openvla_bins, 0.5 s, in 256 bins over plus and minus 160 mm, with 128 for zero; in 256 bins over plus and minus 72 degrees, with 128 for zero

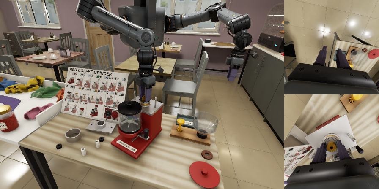R 14 13 775, -1 88 47, 62 37 -69, 38. L 508 -96 865, -1 88 47, -30 45 -84, 34. Base. Camera 1344, 1 -88 -47

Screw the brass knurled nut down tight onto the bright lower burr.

128 128 128 128 86 105 57 128 128 128 128 128 128 91 128 128 128
